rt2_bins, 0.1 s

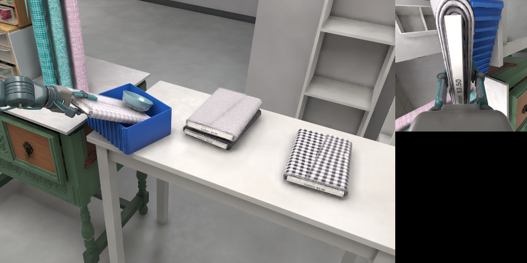R 611 -495 165, 82 -28 -50, -47 17 -87, 34. Base. Camera -162 -1213 776, 76 33 -57, 43 -90 6

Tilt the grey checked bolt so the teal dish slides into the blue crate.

0 128 128 128 129 128 128 255 128 128 128
